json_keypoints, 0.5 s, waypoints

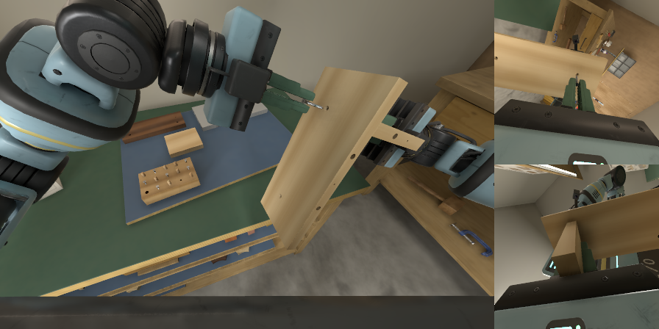R 422 -175 291, -17 89 42, -37 34 -87, 18. L 417 -74 330, 17 -89 -41, 37 -33 87, 6. Base. Head 0 50. Camera 187 0 467, 64 0 -77, 0 -100 0
{"right": {"points": [443.4, -281.8, 240.4, 429.4, -181.3, 307.1, 415.5, -168.6, 274.5]}, "left": {"points": [396.6, 32.8, 379.7, 422.2, -78.7, 341.4, 412.6, -70.0, 318.5]}, "base": [0.0, 0.0, 0.000], "head": [-0.001, 0.873]}

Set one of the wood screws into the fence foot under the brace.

{"right": {"points": [443.0, -281.1, 240.5, 426.0, -178.2, 300.6, 418.5, -171.3, 283.4]}, "left": {"points": [400.7, 15.1, 372.2, 426.0, -96.0, 332.7, 417.1, -88.0, 312.0]}}
